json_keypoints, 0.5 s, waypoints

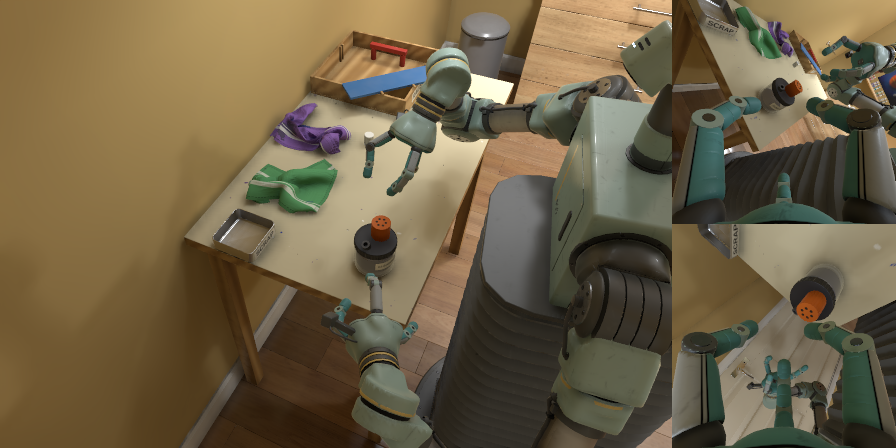R 412 -106 211, 33 54 -78, -94 18 -28, 57, tips 0 -41 146, 30 17 146, -30 17 146. L 388 149 175, 33 -90 -30, -4 -33 94, 104, tips 0 37 147, 33 -19 147, -90 -52 134. Base. Camera 283 662 961, 20 -63 -75, -96 -28 -1
{"right": {"points": [372.1, -169.9, 304.6, 448.5, -112.6, 222.3, 375.7, -98.6, 200.7], "thumb": [0.0, -41.2, 146.3], "index": [29.7, 17.3, 146.2], "middle": [-29.6, 17.3, 146.2]}, "left": {"points": [348.5, 256.7, 210.8, 385.1, 128.7, 233.3, 390.0, 169.4, 116.4], "thumb": [0.0, 37.3, 146.8], "index": [32.9, -19.1, 146.8], "middle": [-90.3, -52.4, 133.6]}, "base": [0.0, 0.0, 0.000]}

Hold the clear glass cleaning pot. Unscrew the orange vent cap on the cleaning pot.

{"right": {"points": [389.6, -125.5, 300.8, 424.9, -127.5, 179.6, 397.8, -55.9, 195.8], "thumb": [0.0, -37.5, 146.8], "index": [32.4, 18.2, 147.2], "middle": [-32.2, 18.6, 147.2]}, "left": {"points": [390.2, 161.7, 141.5, 448.7, 40.2, 148.1, 394.8, 71.6, 41.0], "thumb": [0.0, 38.0, 147.4], "index": [33.0, -18.9, 146.4], "middle": [-90.3, -52.5, 133.5]}, "base": [0.1, 0.0, 0.000]}
